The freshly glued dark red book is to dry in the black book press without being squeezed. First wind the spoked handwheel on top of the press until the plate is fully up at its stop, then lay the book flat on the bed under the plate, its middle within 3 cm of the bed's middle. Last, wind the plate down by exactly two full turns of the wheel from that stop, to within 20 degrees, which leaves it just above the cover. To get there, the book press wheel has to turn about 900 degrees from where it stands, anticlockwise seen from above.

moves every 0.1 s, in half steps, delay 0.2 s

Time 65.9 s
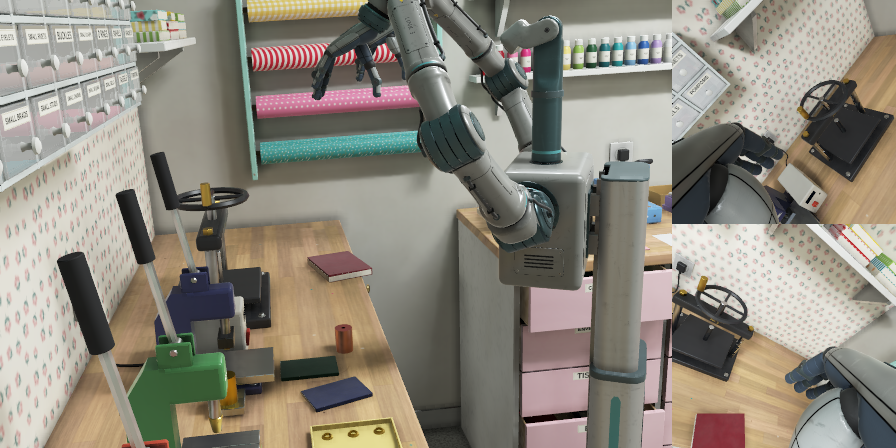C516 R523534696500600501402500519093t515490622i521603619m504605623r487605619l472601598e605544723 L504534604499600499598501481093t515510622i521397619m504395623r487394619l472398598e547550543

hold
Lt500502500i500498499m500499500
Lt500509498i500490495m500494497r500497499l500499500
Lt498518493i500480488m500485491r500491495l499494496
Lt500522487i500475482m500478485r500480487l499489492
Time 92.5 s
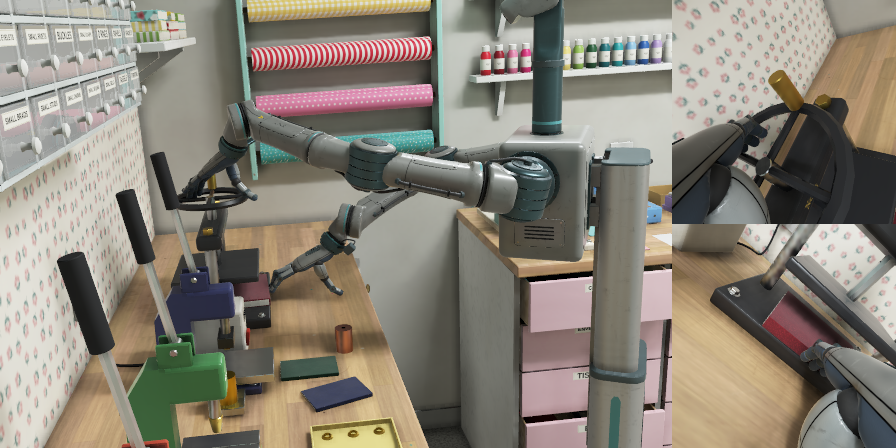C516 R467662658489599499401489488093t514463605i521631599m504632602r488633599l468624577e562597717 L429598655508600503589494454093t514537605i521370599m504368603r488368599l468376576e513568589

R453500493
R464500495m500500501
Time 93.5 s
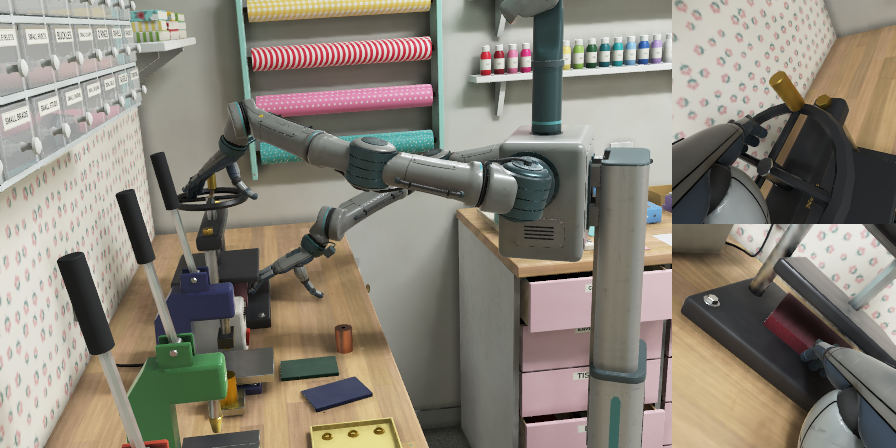C516 R459662657489599499401488488093t514463605i521631599m504633603r488632599l468624577e558597712 L429596654508600501589493455093t514537605i521370599m504368603r486369600l468376576e514566590

R602478514e544486569 L549468504472512503500r502499499
R600462512501500496500e547476567 L546480501469516501500r502498498
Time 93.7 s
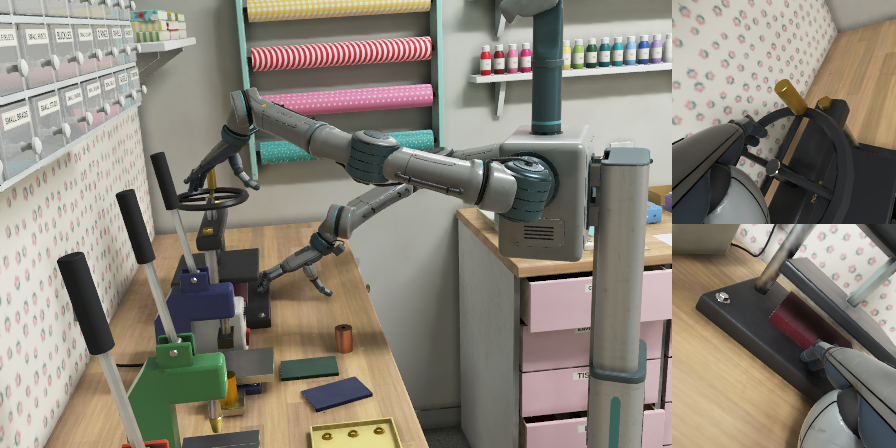C516 R466661658489599499401489488093t514463605i521631599m504633603r488632599l468624577e560597715 L432591654508600496589491455093t514537605i521370599m504368603r485369601l468376576e514565591

R585456510e545472557 L541490498469516501500r502499498
R559464506e532478537 L539502501473516500500
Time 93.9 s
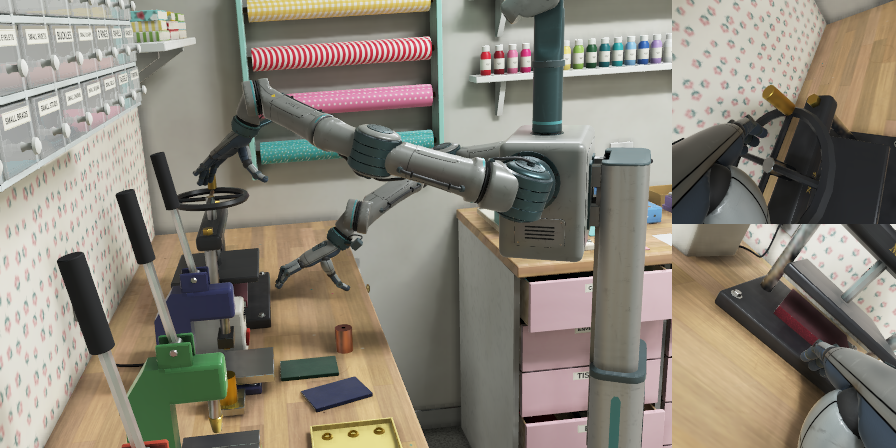C516 R480657660490599499401490488093t514463605i521631599m504633603r488632599l468624577e568594726 L438588654505598481586486451093t514537605i521370599m504368603r486368600l468376576e516561591

R536476503e520486522 L531520501478514501500
L517548502485510499500
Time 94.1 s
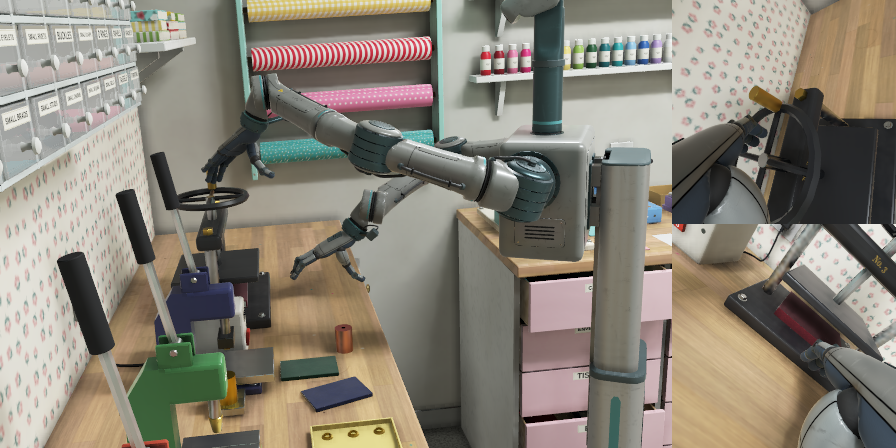C516 R486653661490600499401490488093t514463605i521631599m504633603r488632599l468624577e571592731 L443588653503596471583481448093t514537605i521370599m504368603r487368599l468376576e516560590

R502498500 L508558500493504498500
L509536494499498494500
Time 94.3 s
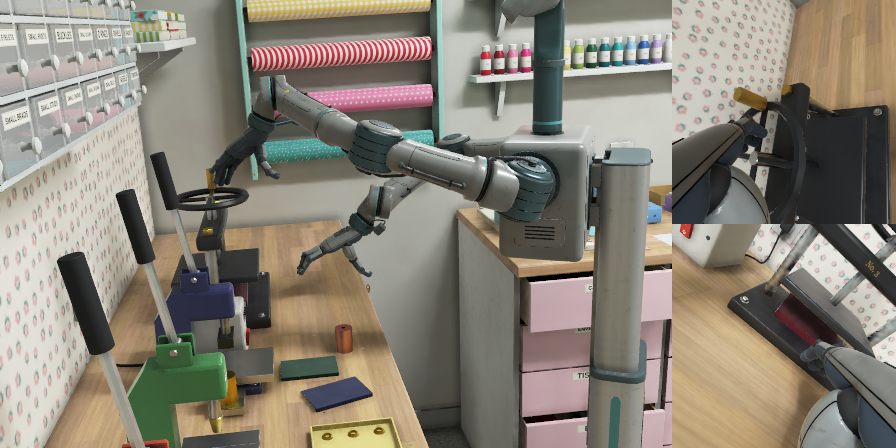C516 R489651661491600499401491488093t514463605i521631599m504633603r488632599l468624577e572591732 L445592653502594465581479446093t514537605i521370599m504368603r488368599l468376576e515561589

L517510475500494492500
L521492452503490487500
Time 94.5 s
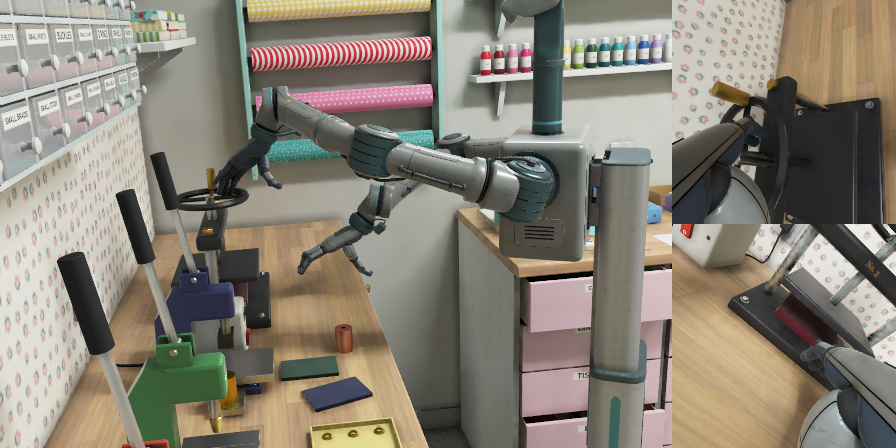C516 R488652661491600499401491488093t514463605i521631599m504633603r488632599l468624577e572591732 L446597653503593464581477446093t514536605i521370599m504368603r488368599l468376576e515562587

L510488434505488486500e498502451
L485490423504488491500r497507507e498508459
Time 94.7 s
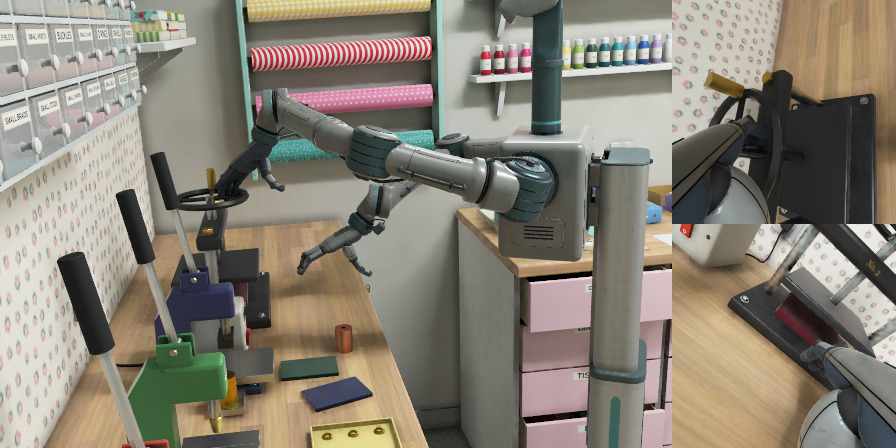C516 R488652661491600499401491488093t514463605i521631599m504633603r488632599l468624577e572591731 L447597651506593465581475447093t514537605i521370599m504368603r490361593l468376576e515562586

L459502428503490497500r496508509
L442508448503492503500r497508508
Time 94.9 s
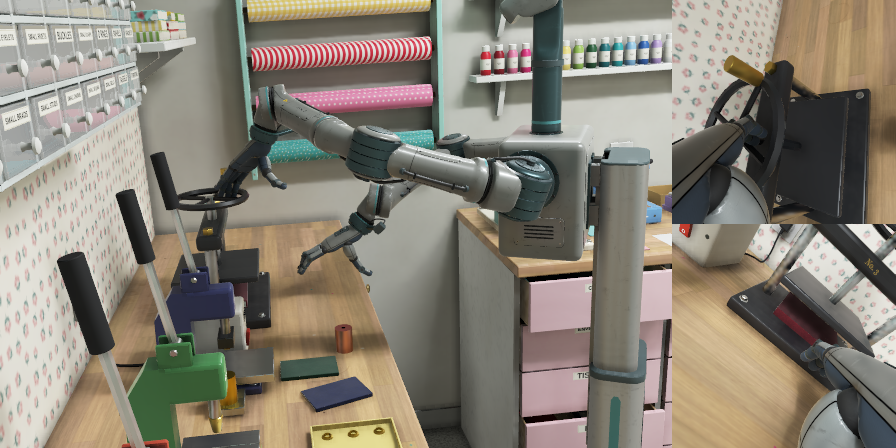C516 R488652661491600499401491488093t514463605i521631599m504633603r488632599l468624577e572591732 L448595645511594467582472449093t514537605i521370599m506367602r491360591l468376576e515561581

L433512471502496510500m493503502r499504504
L430514493501500514500m492500500
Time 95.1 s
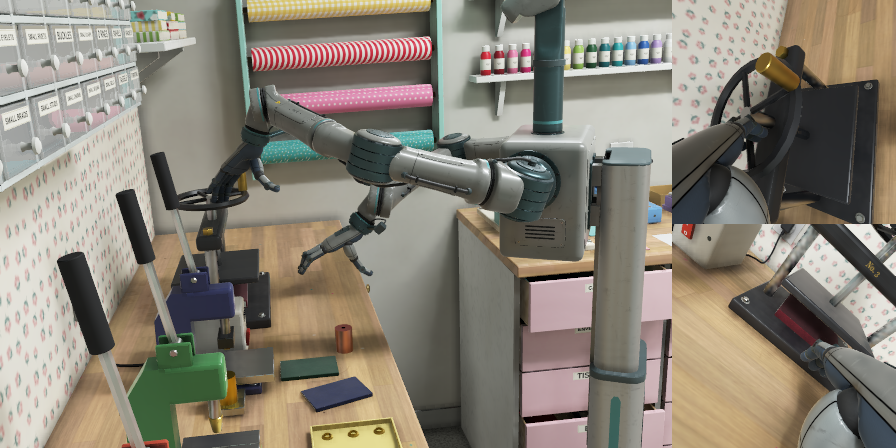C516 R489651660491600499401491488093t514463605i521631599m504633603r488632599l468624577e572591731 L442595637511594469583474450093t514536605i522370599m510369603r487364597l468376576e514563578

L432514507498502517500m491496498r501506505
L435516522499504519500i499497498m491492496
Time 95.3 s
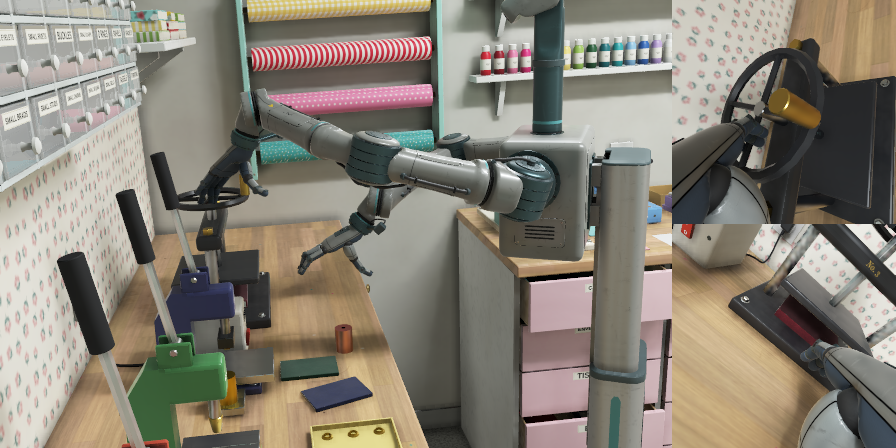C516 R489651661491600499401491488093t514463605i521631599m504633603r488632599l468624577e572591731 L437596637508595470583477449093t514536605i522370599m510374606r486365597l468376576e514563579

L444520541499506519500i498493495m494491494r501508507
L464516563496510517500i498489492m498493495
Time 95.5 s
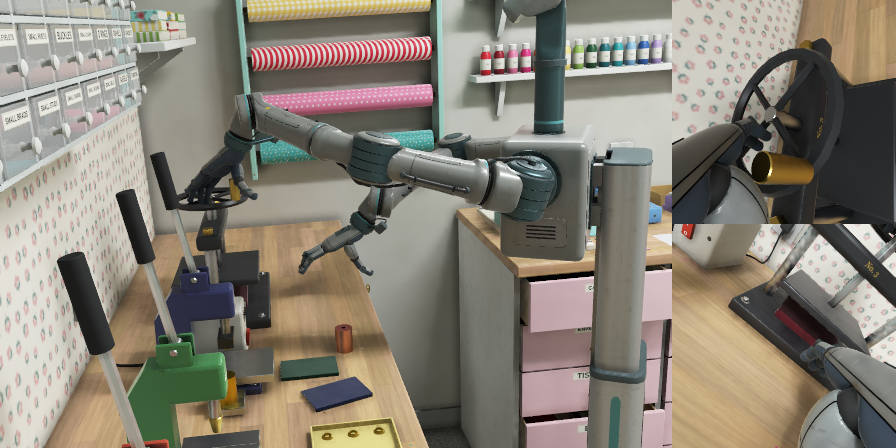C516 R489651661491600499401491488093t514463605i521631599m504633603r488632599l468624577e572591731 L431597638501595469583482447093t514536605i523377604m504374606r487365597l468376576e514564583

L494508576495510514500i501488491m502499499r501499499e504512550
L529502575495508505500i503490492m504501501r500497497
